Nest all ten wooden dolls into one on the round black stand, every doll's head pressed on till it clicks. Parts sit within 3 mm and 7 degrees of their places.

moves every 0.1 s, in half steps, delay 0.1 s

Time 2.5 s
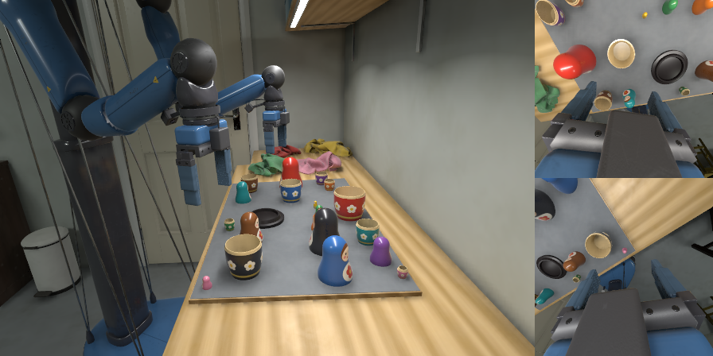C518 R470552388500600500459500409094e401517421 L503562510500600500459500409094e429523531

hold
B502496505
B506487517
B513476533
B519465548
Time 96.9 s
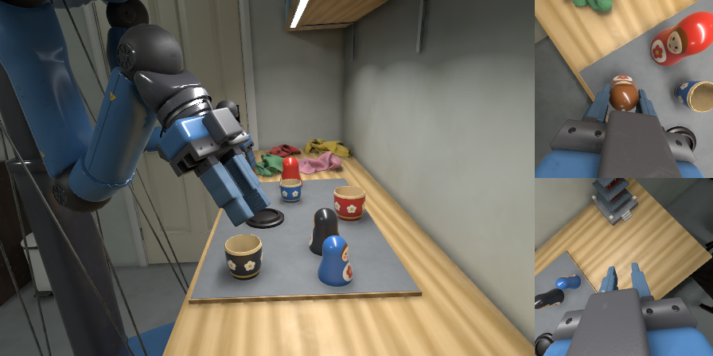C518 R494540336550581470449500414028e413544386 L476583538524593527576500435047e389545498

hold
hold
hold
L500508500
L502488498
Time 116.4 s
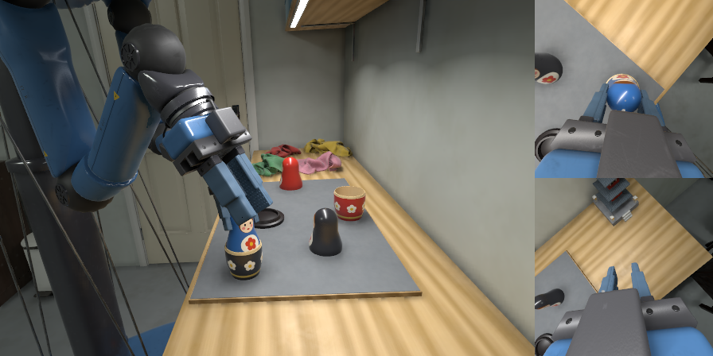C518 R495540336550581470449500414028e413544386 L481579404521590463413500451054e417543484

hold
hold
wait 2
L500484502
L502464502
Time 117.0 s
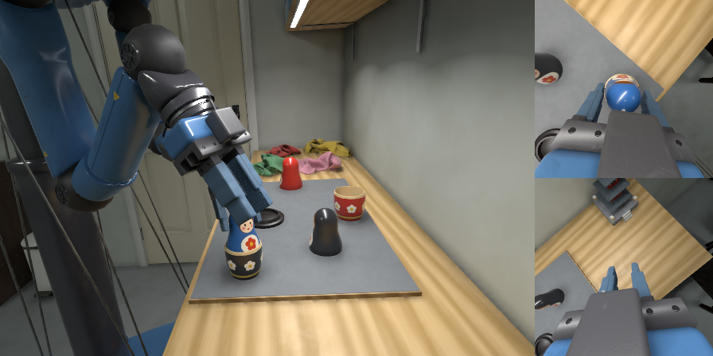C518 R495540336550581470449500414028e413544386 L481578404521590463413500451067e417543484

L508442502
L520430507500498500500
L549442519500488500500
L574466531502476502500
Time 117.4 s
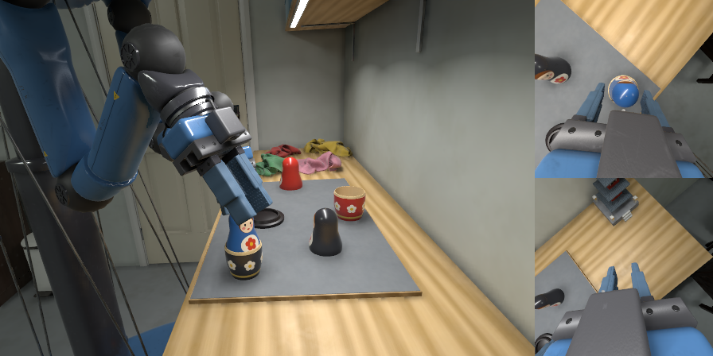C518 R495540336550581470449500414028e413544386 L485566406522590463414500449067e422541481

L588494538504462504500
L590516540506454504507
L586528539506450504500
L584530539506450504500
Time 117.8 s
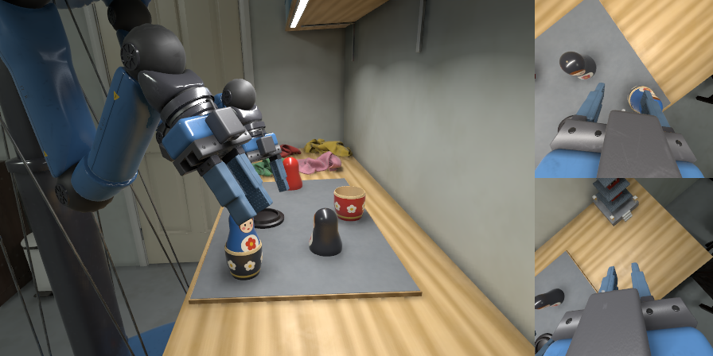C518 R495540336550581470449500414028e413544386 L504566414528592473432499426067e430538478

L586532539504452504500
L588534540504456504500
L580530537502470502500
L564524528500484500500
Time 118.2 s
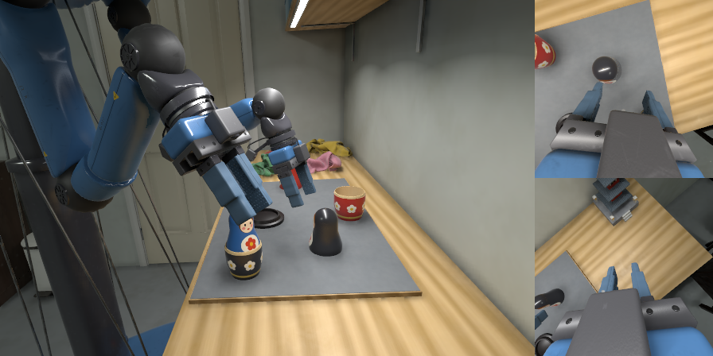C518 R495540336550581470449500414028e413544386 L522573423531594487461500408074e441532475

L545518519500494500500
L527510512
L514504507
L506502502
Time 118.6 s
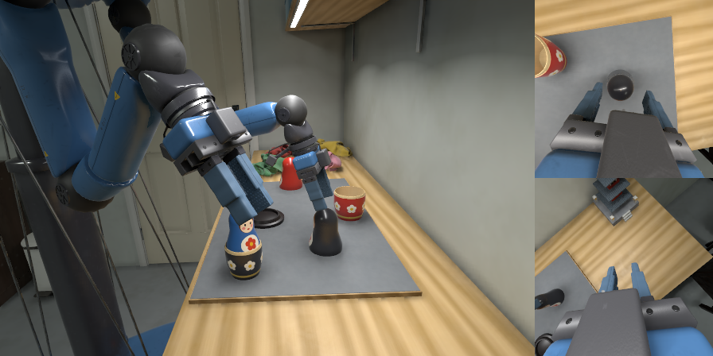C518 R495540336550581470449500414028e413544386 L532577427532594488465500406074e445530475

L502500500
hold
hold
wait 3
L500516500
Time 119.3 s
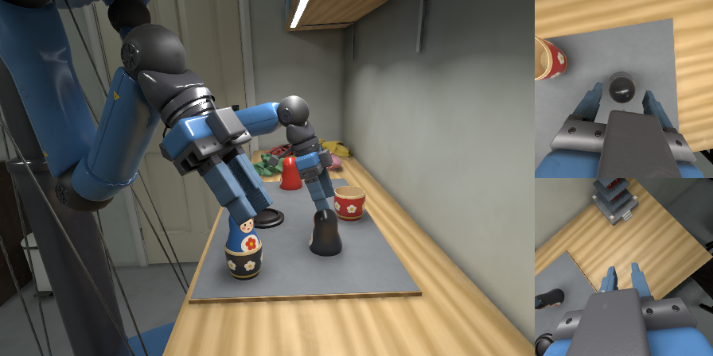C518 R495540336550581470449500414028e413544386 L532577427532594488465500406074e445530475

L500536500
L500554502
L500562500
L498552500
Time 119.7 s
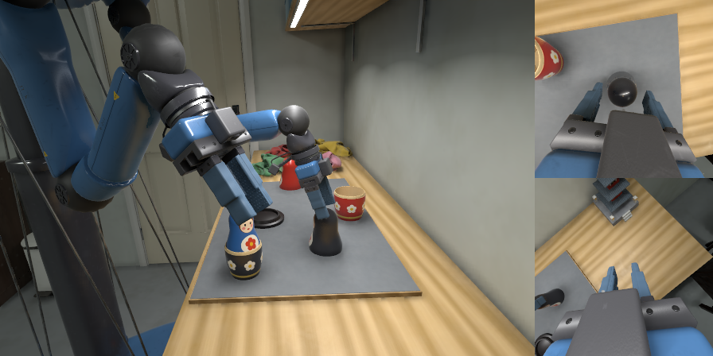C518 R495540336550581470449500414028e413544386 L532586427532594488465500406074e445530475

L498534500
L500516500
L500504500
hold
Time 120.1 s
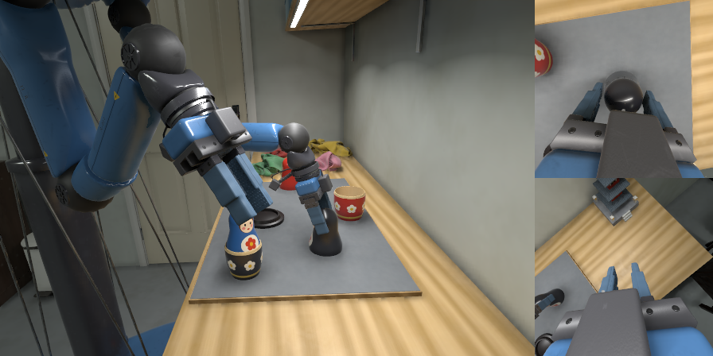C518 R495540336550581470449500414028e413544386 L532592427532594488465500406074e445530475

L500500500500500500460
L500500500500500500460
L500498500500500500460
L498498502500500500460
L498500502500500500490
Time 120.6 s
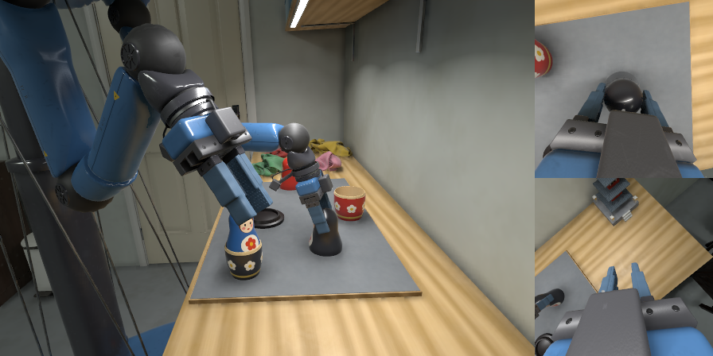C518 R495540336550581470449500414028e413544386 L532592427532594488465500406061e445530475

L500500500500500500490
L500500500500500500490
hold
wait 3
L498486498
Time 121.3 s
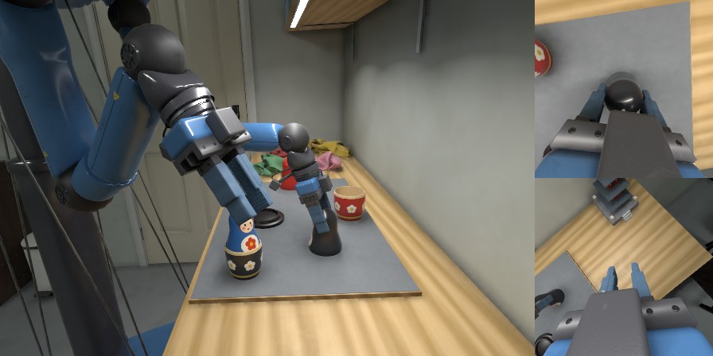C518 R495540336550581470449500414028e413544386 L532592427532594488465500406061e445530475

L492468496
L479446491500502500500
L463432486500504500500
L443422476500508500500
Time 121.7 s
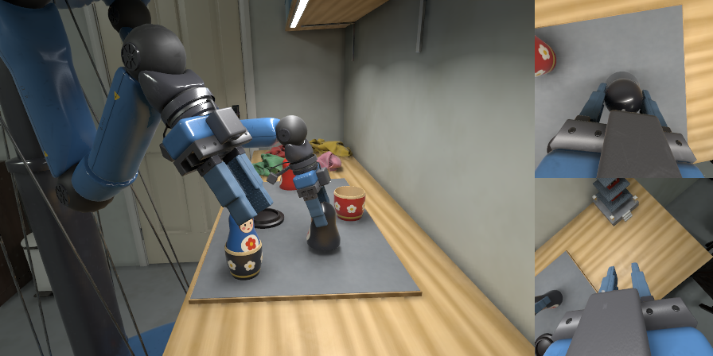C518 R495540336550581470449500414028e413544386 L529584425532594487464500407061e442532476

L428416467500514500500
L420414465502520500500
L420414465502522502500
L420416463500524502500
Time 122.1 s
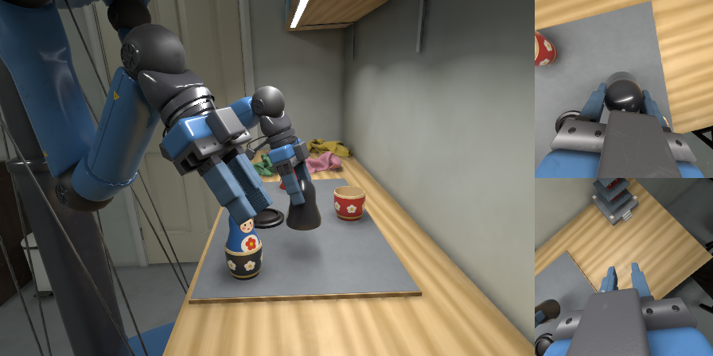C518 R495540336550581470449500414028e413544386 L513566419531594484453500412061e435535475

L418418463500526502500
L414434461500524500500
L414452461500520500500
L422476467500512502500
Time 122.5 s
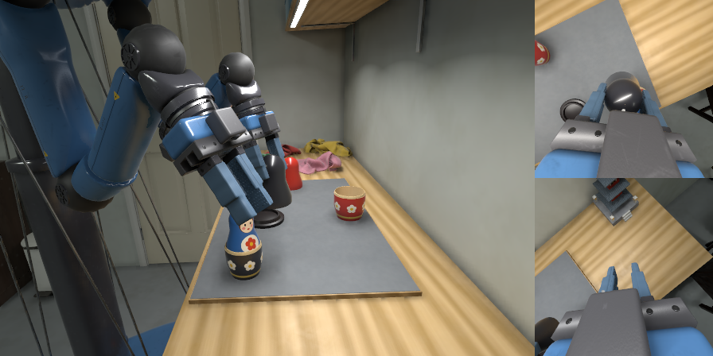C518 R495540336550581470449500414028e413544386 L495550410528594479438500421061e430536472

L438494474500506502500
L455502481
L473502486500502500500
L486502493
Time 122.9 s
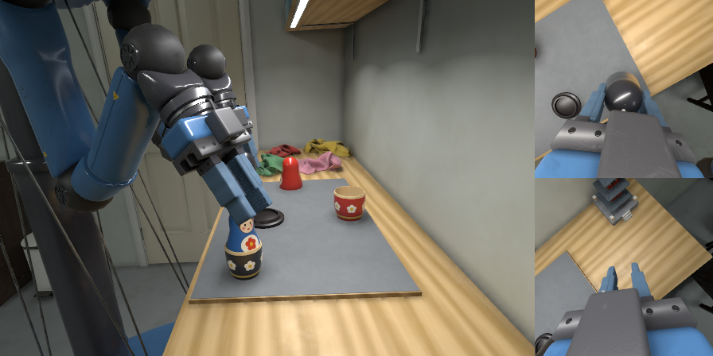C518 R495540336550581470449500414028e413544386 L483548405526594478435500424061e426537471

L494500498
hold
hold
hold
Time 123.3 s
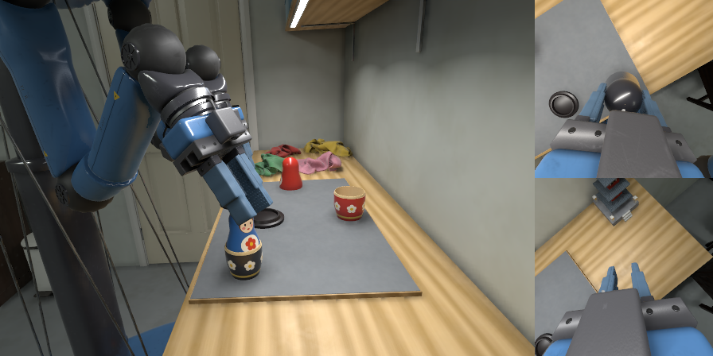C518 R495540336550581470449500414028e413544386 L482548405526594478435500424061e426537471

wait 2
L500512500
L500526500
L500546500
L500560500
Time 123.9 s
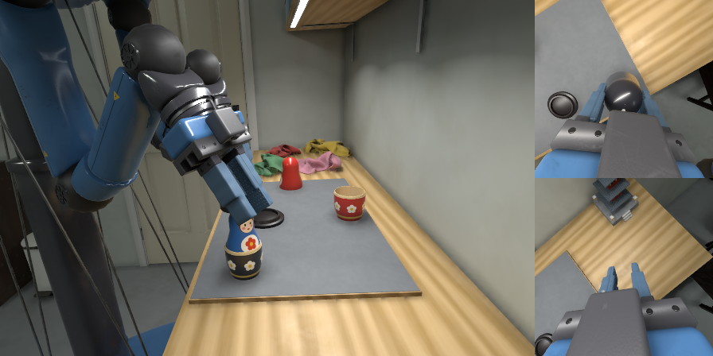C518 R495540336550581470449500414028e413544386 L482553404526594478435500424061e424538473

L500566500
L500564500
L498554502
L498540500
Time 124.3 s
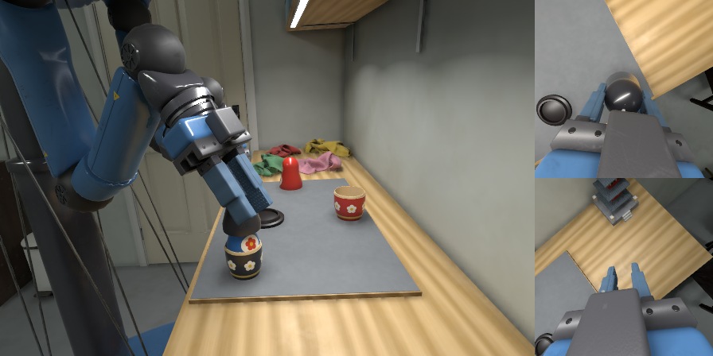C518 R495540336550581470449500414028e413544386 L482567404526594478435500424061e421540477

L500528500
L500520500
L500510500
hold
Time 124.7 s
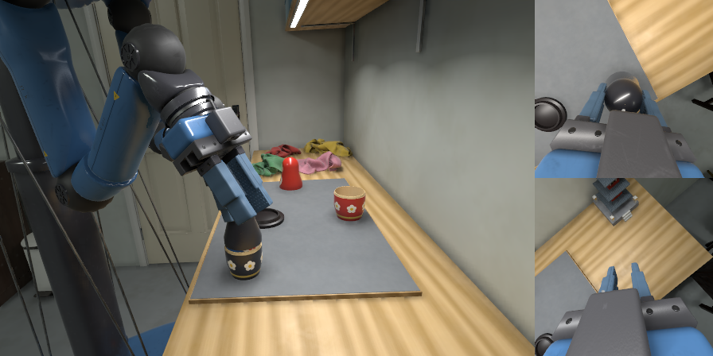C518 R495540336550581470449500414028e413544386 L482573404526594478435500424061e420541478

hold
L498506502
L498514502
L500518500
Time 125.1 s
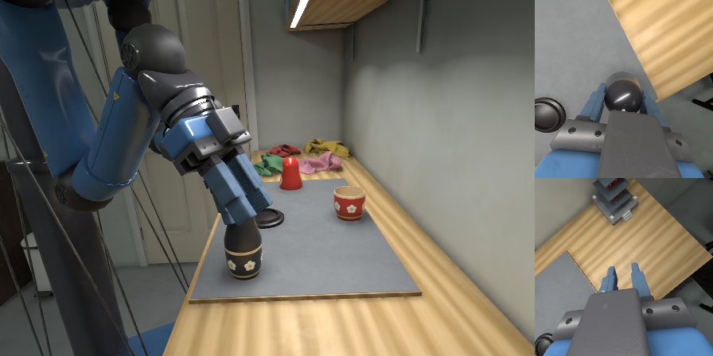C518 R495540336550581470449500414028e413544386 L482575405526594478435500424061e419541479

L500518500
L498522502
L498528502
L500528502
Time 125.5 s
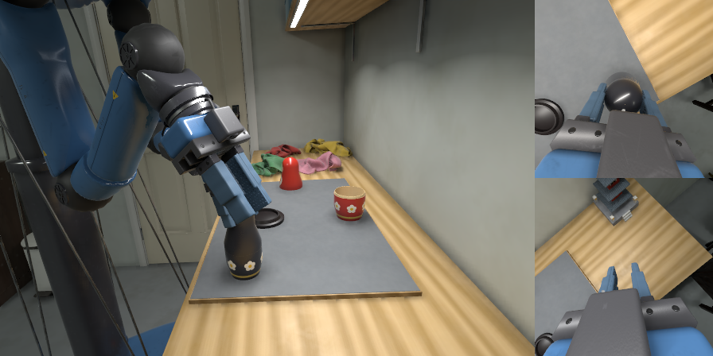C518 R494540337550581470449500414028e413544386 L482576404527593477435500424061e419541479

hold
hold
L500508502
L502488504
L513460513
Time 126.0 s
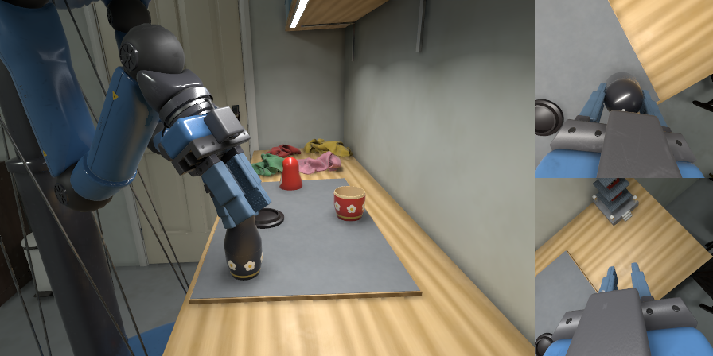C518 R494540337550581470449500414028e413544386 L482576405527593477435500424061e419541479

L529434524500498500500
L553440547500494500500
L578456569500490500500
L593466582500484498500
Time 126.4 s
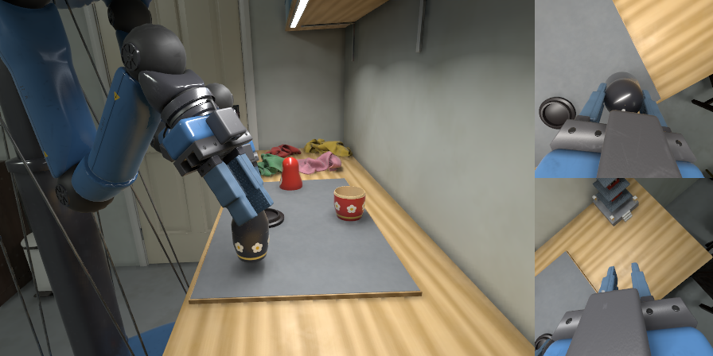C518 R495540336550581470449500414028e414544385 L488566410526594478436500423061e423540478

L599470584500478498500
L599474584500472500500
L599472586500470498500
L597470586500470498500
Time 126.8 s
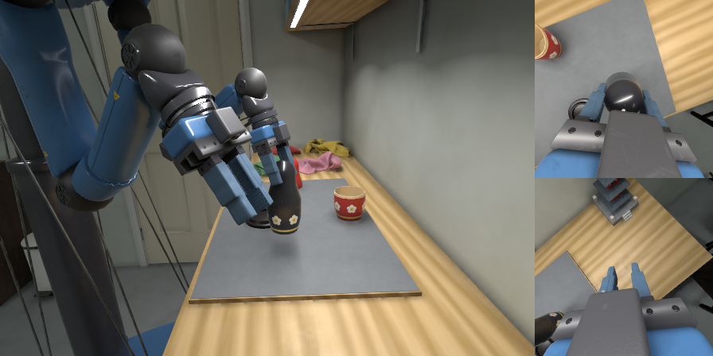C518 R495540336550581470449500414028e413544386 L512559431529594483452500412061e435536481

L595470586500470498500
L597470586500470498500
L599472586500474498500
L597478584500480498500
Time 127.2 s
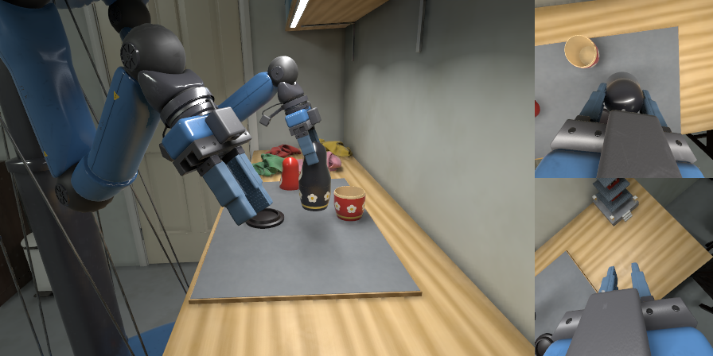C518 R495540336550581470449500414028e413544386 L534553450533594490472500404061e449530484

L591486580500486500500
L576492569500492500500
L561498554500496498500
L542502537
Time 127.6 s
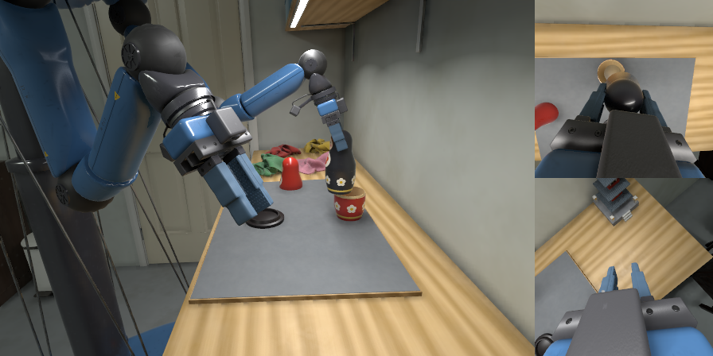C518 R495540336550581470449500414028e413544386 L553551466534594493481500402061e460523488

L527500522
L513500511
L506498504
hold
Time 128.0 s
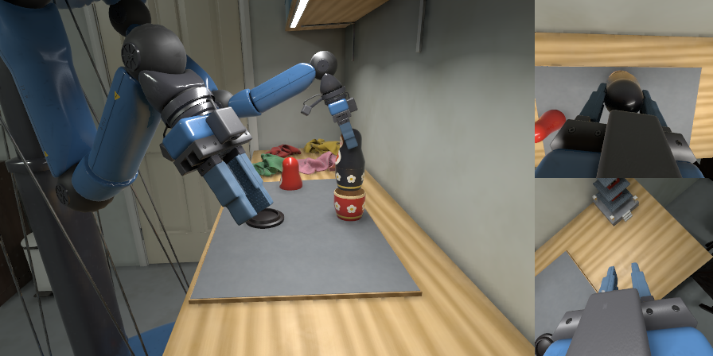C518 R495540336550581470449500414028e413544386 L558552471534594493482500402061e463521490

hold
hold
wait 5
L496496500
hold
